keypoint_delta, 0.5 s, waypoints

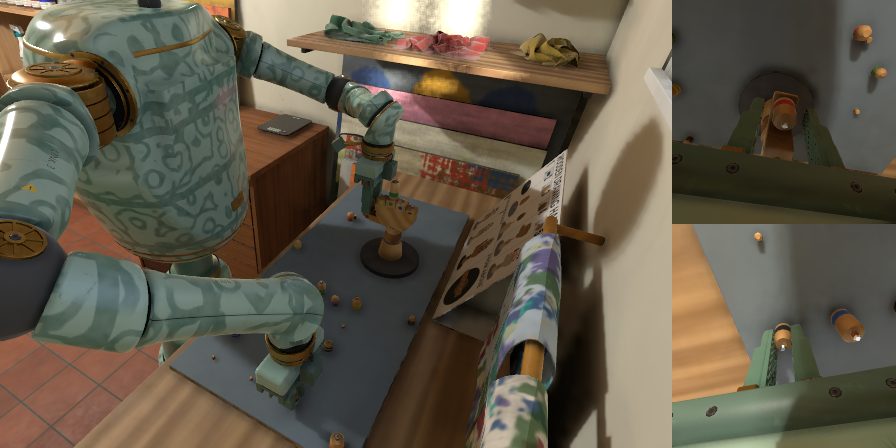R -47 579 342, 0 100 0, 48 0 88, 16. L 98 465 747, -1 100 1, 48 0 88, 41. Base. Camera 617, 2 58 82, 100 -4 0

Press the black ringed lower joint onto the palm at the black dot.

R524431536507499513492499487 L500446528494500503506500497 B500500501
